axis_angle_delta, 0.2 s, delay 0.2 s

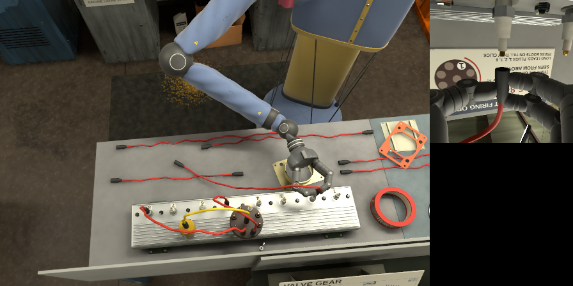R 769 102 162, 77 63 -2, -63 77 4, 8, tips 0 -16 157, 15 16 159, -15 14 159. Base. Camera 1197 -87 1350, -38 -17 -91, -35 94 -3

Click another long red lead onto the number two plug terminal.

position: 0.4 0.3 -0.2; rotation: -0.25 -0.96 -0.11 1.0; gripper: 0.0; thumb: 0.0 2.0 -1.3; index: 0.0 -1.8 -1.0; middle: 0.0 -1.8 -1.0
base: 0.0 0.0 0.0
